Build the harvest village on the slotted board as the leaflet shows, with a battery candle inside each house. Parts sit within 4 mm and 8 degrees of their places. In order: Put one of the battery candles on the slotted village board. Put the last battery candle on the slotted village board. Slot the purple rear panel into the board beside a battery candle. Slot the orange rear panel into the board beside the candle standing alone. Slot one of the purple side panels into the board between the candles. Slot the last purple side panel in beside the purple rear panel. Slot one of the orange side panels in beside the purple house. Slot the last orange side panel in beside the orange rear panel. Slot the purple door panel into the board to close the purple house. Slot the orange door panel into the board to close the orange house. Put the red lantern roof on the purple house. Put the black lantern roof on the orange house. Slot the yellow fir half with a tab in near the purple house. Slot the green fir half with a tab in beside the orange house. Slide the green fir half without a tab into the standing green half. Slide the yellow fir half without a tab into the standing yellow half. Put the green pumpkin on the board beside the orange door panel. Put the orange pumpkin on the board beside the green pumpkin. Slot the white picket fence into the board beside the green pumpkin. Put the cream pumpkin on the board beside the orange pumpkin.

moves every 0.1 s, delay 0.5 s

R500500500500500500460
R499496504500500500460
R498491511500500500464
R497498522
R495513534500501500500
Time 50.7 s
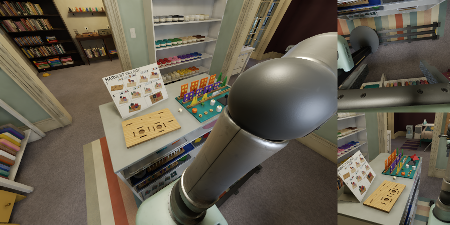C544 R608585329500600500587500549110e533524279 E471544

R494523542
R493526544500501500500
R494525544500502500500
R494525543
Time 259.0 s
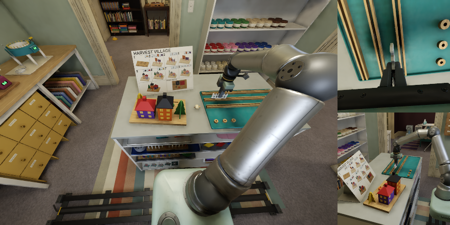C552 R579627384500600501500501400005e571536299 E498551

R449499502500501500500e483500508
R448499502500501500500e483501509
R448500502e483502511
R450501502500501501500e484503512
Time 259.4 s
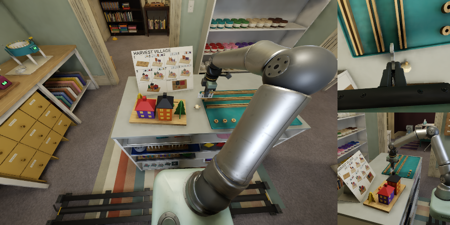C552 R556627385501600500498500400005e563534302 E498551

R455505502e485505513
R463510502500501500500e487507513
R479516501e493507511
R493518500e499505508
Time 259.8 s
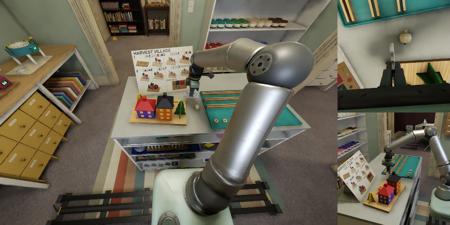C552 R533627386500600500496500400005e555534305 E498551

R500512500
hold
hold
hold
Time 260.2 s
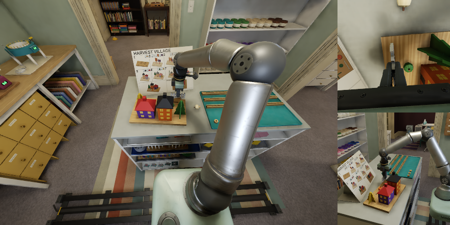C552 R513629386500600500495500400005e548536311 E498551

hold
R501502500
R501505500
R501507500
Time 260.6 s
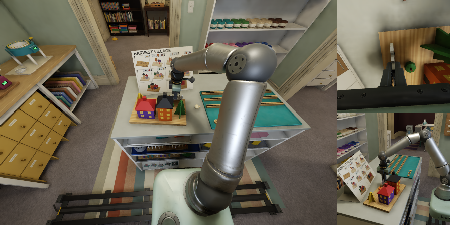C552 R511635387500600500495500400005e548537313 E498551

R500507500
R500509500
R500510500
R500506500
hold
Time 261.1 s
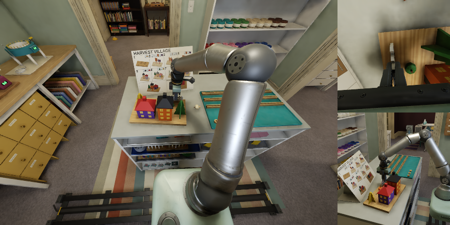C552 R512636386500600500495500400005e548538314 E498551

hold
R500501500500500500511
hold
hold
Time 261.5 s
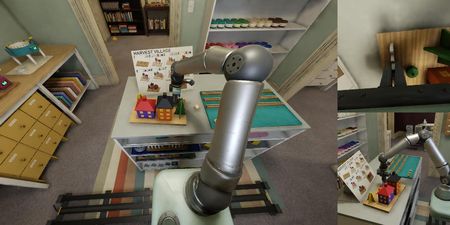C552 R512640386500600500495500400005e548539315 E498551

hold
R500492500
R500478500
R505469498500500499540
R514468496500501498500
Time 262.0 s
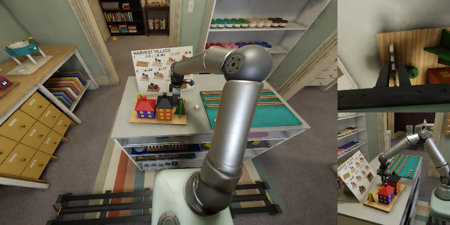C552 R512640386500600500495500400016e548539315 E498551

R526476493500501497500e506489481
R539491489500502495500e509491483
R546502487499502493500
R546504486499502493500
